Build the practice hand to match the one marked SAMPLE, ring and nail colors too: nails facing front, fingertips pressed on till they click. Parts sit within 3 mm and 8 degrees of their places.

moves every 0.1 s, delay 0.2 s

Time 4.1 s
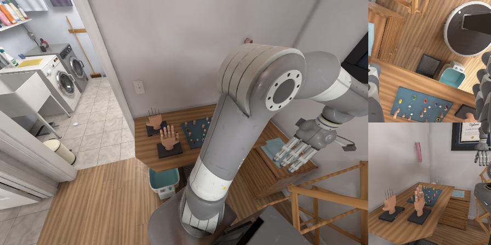C545 R620626332500600500420500440152t500408676i530590678m500590678r470590678e530527304 E464546

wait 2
R499500501 B500500499
B501500498
R500500500 B501500496
R500500500500499500500 B501500495
R500500500 B501500494
R499500501 B502500493
R498500502500499500500 B502500492
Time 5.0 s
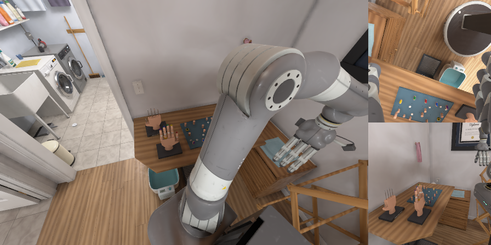C545 R619626332500600500420500439152t500408676i530590678m500590678r470590678e530527304 E464546

R498499503 B502500492
R499499503500498500500 B502500491
R498500503 B503500489
R497500504500498500500 B503500488
R497500504500498500500 B503500488
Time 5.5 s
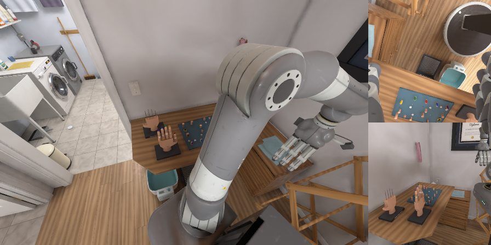C545 R619625333500600500422500438152t500408676i530590678m500590678r470590678e529527304 E464546

R497500504500498500500 B503500487
R497500505500498500500 B504500485
R496500505500498500500 B504500484
R495500506500497500500 B504500484
R495500506500497500500 B504500484
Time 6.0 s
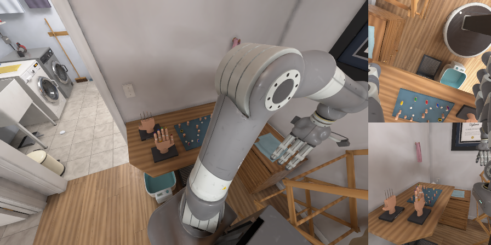C545 R617626336500600500424500435152t500408676i530590678m500590678r470590678e528526303 E464546

R495500506500497500500 B505500483
R495500507500497500500 B505500481
R494500507500496500500 B505500480
R494500507500496500500 B505500480
R494500507500497500500 B505500480
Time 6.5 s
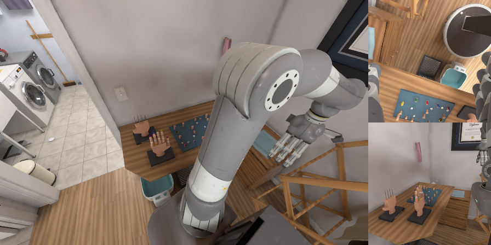C545 R614626339500600500428500431152t500408676i530590678m500590678r470590678e528526303 E464546

R493500508500496500500 B505500479
R492500508500496500500 B506500479
R492500507500496500500 B506500478
R492499508500496500500 B506500478
R493499508500496500500 B506500477
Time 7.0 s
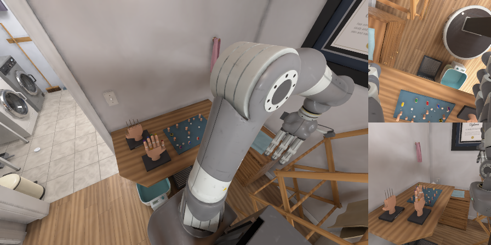C545 R610626343500600500434500425152t500408676i530590678m500590678r470590678e526526302 E464546

R492500508500496500500 B506500477
R491500508500495500500 B505500476
R491500508500495501500 B506500476
R491500507500496501500 B506500476
R490500509500496500500 B506500476
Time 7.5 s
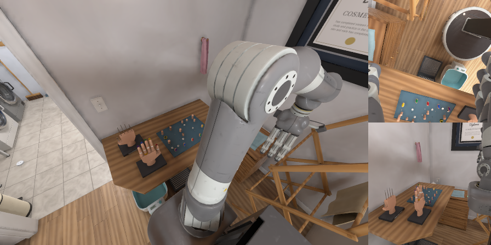C545 R606625348501600499440500420152t500408676i530590678m500590678r470590678e525525300 E464546

R490500508501495500500 B506500476
R490500507501495500500 B506500476
R489500507500496500500 B506500475
R489500508500496500500 B507500475
R490500508500495500500 B507500476
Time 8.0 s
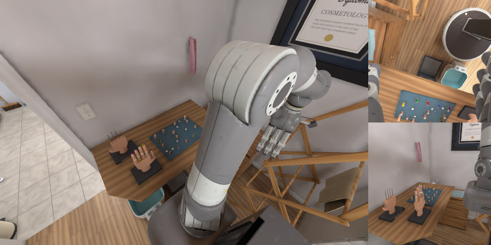C545 R600625352500600500448500415152t500408676i530590678m500590678r470590678e523525298 E464546

R489500507500495500500 B506500476
R489500507500495500500 B506500476
R489500506500495500500 B506500476
R489500507500496500500 B506500476
R489500507500496500500 B506500477
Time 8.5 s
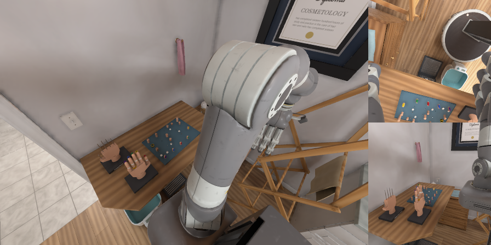C545 R594626356501600500456500410152t500408676i530590678m500590678r470590678e522524296 E464546

R489500506500495501500 B506500477
R489500505500495501500 B506500477
R489499505500496500500 B506500478
R488499506500496500500 B505500479
R488500505500496500500 B505500479
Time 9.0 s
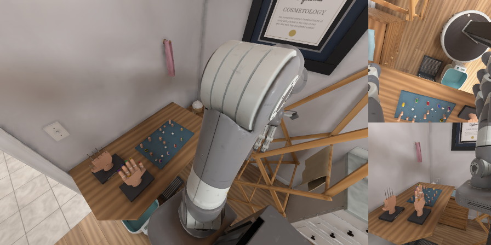C545 R588626359500600500464500407152t500408676i530590678m500590678r470590678e521524294 E464546

R490501504500496500500 B505500479
R490500505500496500500 B505500480
R490499505500496500500 B505500481
R490500504500496500500 B505500481
R490500503500496500500 B505500482
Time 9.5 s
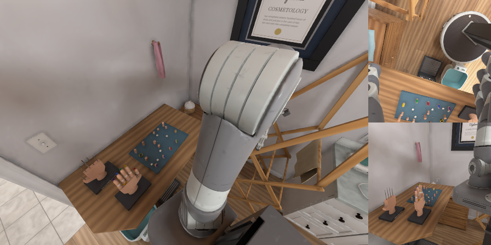C545 R582626362500600500471500404152t500408676i530590678m500590678r470590678e520523292 E464546

R490500503500496500500 B505500483
R490500504500496501500 B504500484
R491500504500497501500 B504500484
R492500503500497500500 B504500485
R492500502500497500500 B503500486
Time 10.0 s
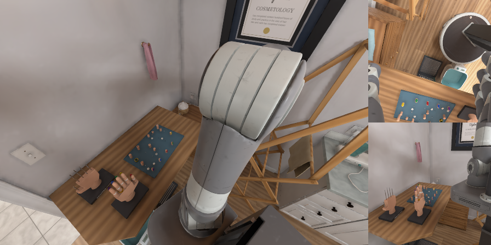C545 R576625364500600500479500402152t500408676i530590678m500590678r470590678e520523290 E464546

R491500502500497500500 B503500488
R492500502500497500500 B503500489
R493500503500497500500 B503500489
R494500502500498500500 B503500490
R495500501500498500500 B502500491
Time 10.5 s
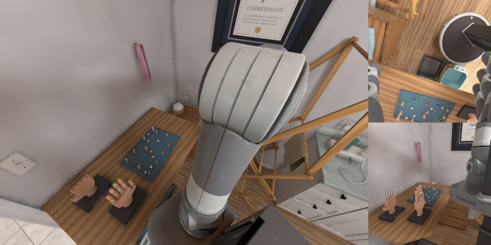C545 R572626366500600500485500401152t500408676i530590678m500590678r470590678e519523289 E464546

R495500501 B502500492
R495500501500499500500 B502500493
R495500502500498500500 B502500494
R495500502 B501500495
R496499501500499500500 B501500497
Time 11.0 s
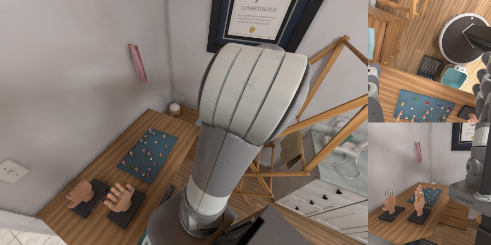C545 R569626367500600500488500401152t500408676i530590678m500590678r470590678e519523288 E464546

R497499500500499500500 B501500498
R497500501
R498500501500499500500
R499500501
R499500500
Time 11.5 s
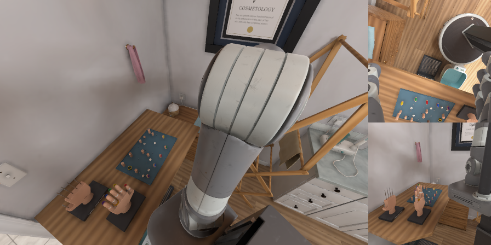C545 R567625367501600500490500400152t500408676i530590678m500590678r470590678e519523287 E464546

R499500500
hold
R500500500
hold
hold
E504501
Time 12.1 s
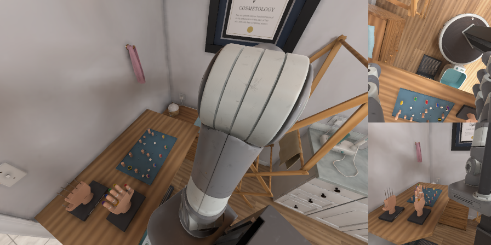C545 R566626367501600500491500400152t500408676i530590678m500590678r470590678e519523287 E464546

E522503
E551507
E585512
E613516
E631519
E634519
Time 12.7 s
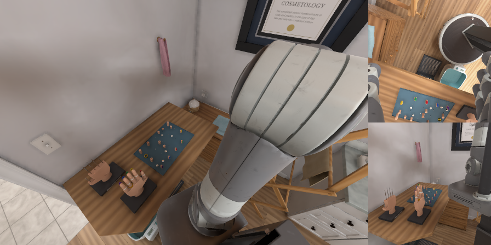C547 R597625348501600500467500406152t500408676i530590678m500590678r470590678e532522281 E478548

E623517
E599514
E564509
hold
hold
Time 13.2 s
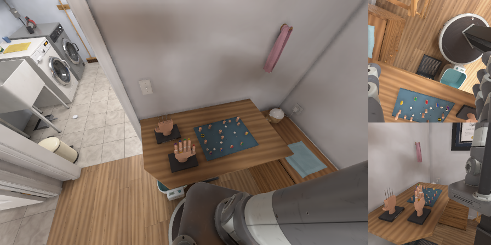C553 R648623266500600500416500446152t500408676i530590678m500590678r470590678e556520253 E516553

hold
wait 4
Ri500504499r500504499
Ri500514494r500514494
Ri500522488r500522488
Ri500520488r500520488
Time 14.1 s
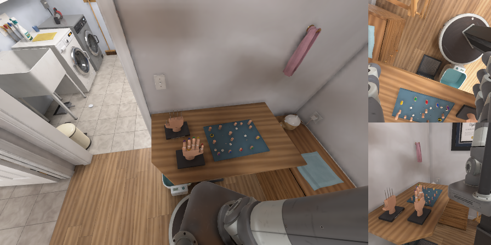C553 R650623255500600500412500452152t500408676i530591678m500590678r470591678e557520249 E520554

Ri500516489r500516489
Ri500514489r500514489
hold
hold
R498500511500498500500
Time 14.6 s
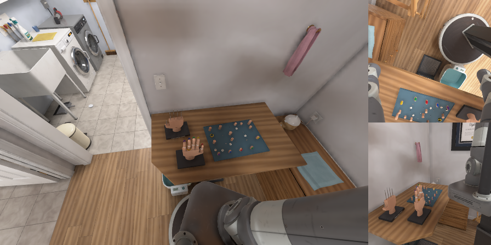C553 R650623255500600500412500452152t500407676i530619662m500590678r470619662e557520249 E520554

R495501524501496501500
R493502535502493501500i500501499r500501499
R492502541502491501500
R491502545502489501500
R491502548503487502500
